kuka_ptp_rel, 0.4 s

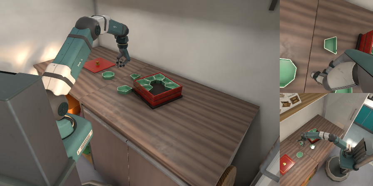R joints 4 50 60 70 59, 687 -10 126, -27 54 -80, 36 -71 -60, 0, tips 42 45 120, 21 50 122, 5 40 64. Torso joints 543. Base. Camera -333 -409 640, 81 20 -56, 25 -97 1

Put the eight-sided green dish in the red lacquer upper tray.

PTP_REL {A1 -4.18, A2 8.95, A3 -7.66, A4 -1.52, A5 -15.25}
